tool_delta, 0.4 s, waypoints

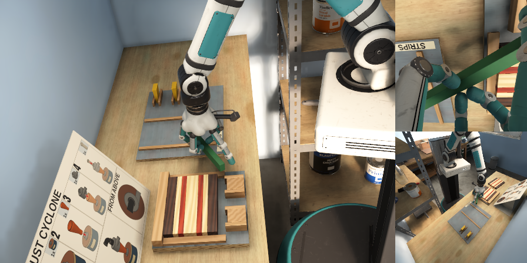R -109 887 945, -2 100 8, -88 2 -47, 15, tips 0 -16 133, 102 -33 138, 9 12 133, -9 13 133, -102 -33 138. Base. Camera 985, -9 66 75, 99 14 0

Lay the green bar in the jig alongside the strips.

R634533495504498556496t500502499i500500500m499497498r500499500l500500500 B500500500
